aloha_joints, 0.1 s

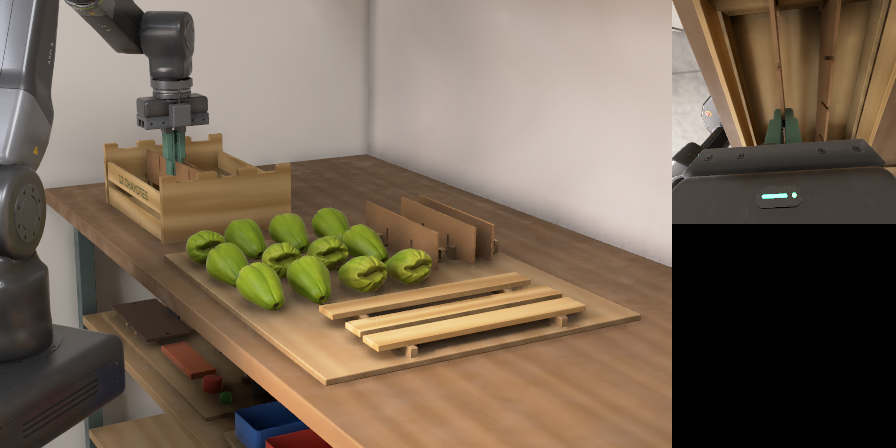R joints -12 37 80 0 63 -40, 582 46 85, 0 -1 -100, 79 -61 0, 4. Torso joints 381. Camera -1004 -939 505, 88 38 -27, 40 -92 1
[-0.215, 0.646, 1.390, -0.008, 1.105, -0.696, 0.03, 0.381]

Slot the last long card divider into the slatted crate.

[-0.211, 0.679, 1.414, 0.001, 1.046, -0.704, 0.00, 0.381]
